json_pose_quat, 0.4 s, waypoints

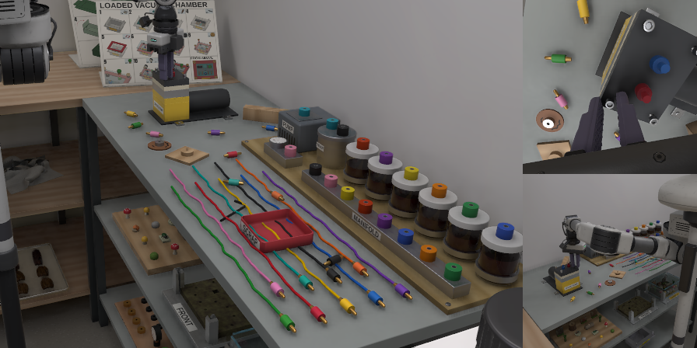R 687 194 142, 0 0 -100, 89 47 1, 16. Base. Camera -174 -1436 680, 54 73 -41, 82 -58 5
{"arm": {"position": [0.687, 0.194, 0.142], "rotation": [0.001, 0.517, 0.856, 0.003], "gripper": 0.016}, "base": [0.000, 0.000, 0.000]}

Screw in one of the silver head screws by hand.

{"arm": {"position": [0.686, 0.193, 0.142], "rotation": [0.003, 0.628, 0.778, 0.000], "gripper": 0.000}}
